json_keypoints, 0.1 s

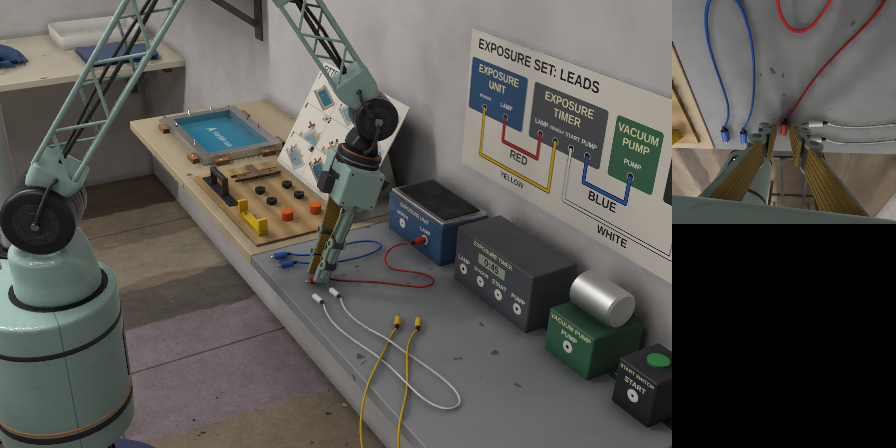R 514 -242 34, -31 5 -95, -14 -99 0, 25. Base. Camera -151 -1519 886, 43 78 -46, 88 -48 0
{"arm": {"points": [551.2, -248.3, 147.6, 516.8, -220.1, 34.0, 510.4, -264.6, 33.7]}, "base": [0.0, 0.0, 0.000]}

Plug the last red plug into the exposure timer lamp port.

{"arm": {"points": [550.5, -247.9, 139.9, 516.8, -220.1, 25.9, 510.4, -264.6, 25.8]}, "base": [0.0, -0.1, 0.000]}
